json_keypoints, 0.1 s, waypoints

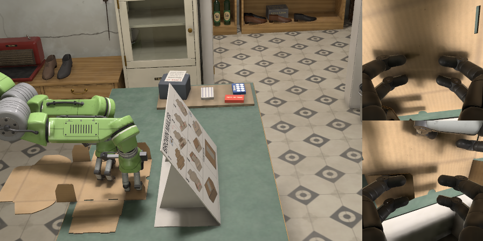R 654 -20 30, 0 38 -93, 1 93 38, 46, tips 19 -32 132, 18 30 131, -18 31 130, -18 -31 130. L 565 42 1, 1 -1 -100, 25 97 -1, 46, tips 18 30 131, 18 -32 130, -18 -31 131, -18 31 130. Base. Camera 897 -1301 949, -5 87 -49, 100 3 -6
{"right": {"points": [654.4, -65.0, 141.3, 653.9, -50.5, 17.7, 654.9, 10.7, 42.5], "thumb": [18.8, -31.7, 131.6], "index": [18.4, 30.3, 130.9], "middle": [-18.4, 30.5, 130.3], "ring": [-18.4, -31.2, 130.2]}, "left": {"points": [564.3, 43.4, 120.6, 573.5, 73.9, 0.3, 556.8, 10.0, 1.0], "thumb": [18.2, 30.3, 130.5], "index": [18.4, -31.8, 130.4], "middle": [-18.4, -31.4, 130.5], "ring": [-18.4, 30.7, 130.4]}, "base": [0.0, 0.0, 0.000]}

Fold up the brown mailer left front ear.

{"right": {"points": [655.6, -61.5, 129.2, 655.4, -46.8, 5.6, 656.4, 14.7, 30.7], "thumb": [18.9, -32.0, 131.9], "index": [18.4, 30.5, 131.0], "middle": [-18.4, 30.7, 130.4], "ring": [-18.4, -31.4, 130.1]}, "left": {"points": [561.4, 44.5, 107.0, 569.8, 76.6, -13.7, 552.1, 7.8, -12.3], "thumb": [18.7, 30.7, 132.5], "index": [18.4, -36.6, 133.3], "middle": [-18.4, -31.8, 130.4], "ring": [-18.4, 37.2, 133.9]}, "base": [0.0, -0.2, 0.000]}
